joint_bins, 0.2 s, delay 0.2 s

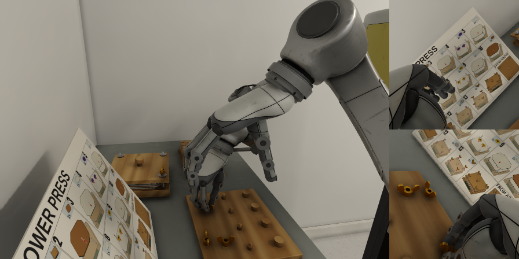R joints 44 37 -74 118 22 -65 54, 530 -8 32, 0 0 -100, 78 62 0, 9, tips 16 37 134, 26 62 135, 6 62 135, -11 44 69. L joints 35 43 -26 144 38 -116 62, 520 218 257, 0 0 -100, -100 0 0, 104, tips 9 10 133, 25 -112 135, 6 -113 135, -11 -113 131. Torso joints 737. Base. Camera 599 571 454, -5 -94 -33, -100 5 2

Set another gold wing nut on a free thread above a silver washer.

132 140 137 135 139 124 129 0 128 128 128 128 128 128 128 127 127 128 128 127 128 128 128 128 128 128 128 255 128 128 128 128 128 128 128 128 128 128 128 128 128 128 128 128
